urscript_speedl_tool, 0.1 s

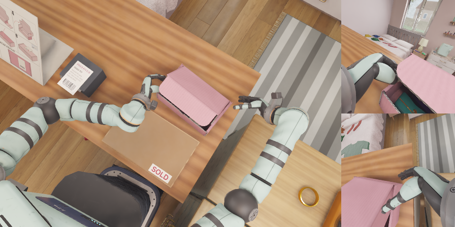R 259 861 264, -90 40 19, 43 72 54, 81, tips 12 -10 103, 18 89 104, 4 89 105. L 4 868 343, 82 47 34, 37 1 -93, 0, tips 15 -34 104, 18 -48 106, 3 -46 104. Base. Camera 976, 2 97 25, 100 -2 0

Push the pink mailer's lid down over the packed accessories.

speedl(in_tool([0.077, 0.000, 0.121, 0.00, 0.01, 0.06]), a=5) # right
rq_move(0) # right
set_thumb([0.000, 0.000, 0.000]) # right
set_index([0.000, 0.000, 0.000]) # right
set_middle([0.000, 0.000, 0.000]) # right
speedl(in_tool([0.000, 0.000, 0.000, 0.00, 0.00, 0.00]), a=5) # left
rq_move(255) # left
set_thumb([0.000, 0.000, 0.000]) # left
set_index([0.000, 0.000, 0.000]) # left
set_middle([0.000, 0.000, 0.000]) # left
set_base([0.000, 0.000, 0.00])
